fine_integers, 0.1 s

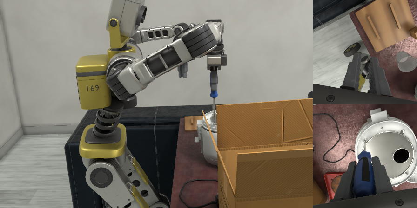R 365 -64 324, -2 0 -100, 15 99 0, 24. L 290 390 243, -1 0 -100, 69 -73 0, 15. Base. Camera 128 -1618 817, 1 94 -33, 100 -4 -7
36453,-6422,32450,-2322,-31098,-28,2393,29047,39037,24340,-29173,-11627,104,1451,0,0,0

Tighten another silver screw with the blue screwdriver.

36498,-6494,32447,5267,-30710,-67,0,29031,39051,24291,-29170,-11627,111,1451,-2,1,-1
